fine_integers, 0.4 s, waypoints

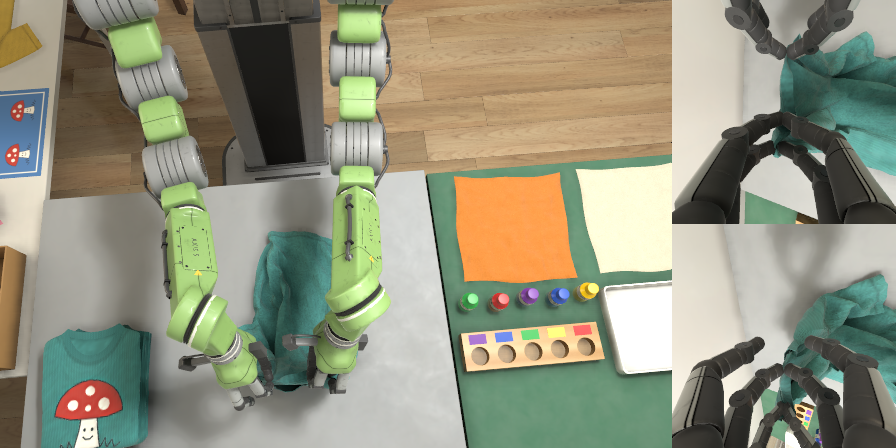R 692 -44 182, 34 20 -92, -94 -3 -35, 44, tips 18 -29 147, 18 31 147, -18 7 148, -18 -8 148. L 688 71 188, 35 -26 -90, -94 -2 -35, 0, tips 19 3 146, 18 -6 148, -18 -16 145, -18 0 144. Base. Camera 739 90 1179, -32 3 -95, 10 100 0
69173,-4361,18215,-20020,18812,-1579,4405,1812,-2894,14710,1842,3110,14659,-1842,700,14771,-1842,-776,14817,68836,7108,18776,-20894,21515,-6773,0,1866,289,14650,1842,-590,14785,-1842,-1618,14476,-1842,10,14447,0,0,0

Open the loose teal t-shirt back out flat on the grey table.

71874,-4300,11821,-19844,18718,-2452,4420,1815,-2901,14708,1842,3120,14653,-1842,-3783,11166,-1842,3858,11095,71490,7211,12426,-20586,21311,-7629,0,1858,-2833,12407,1842,4022,11088,-1842,2481,11917,-1842,-3690,11359,5,0,1
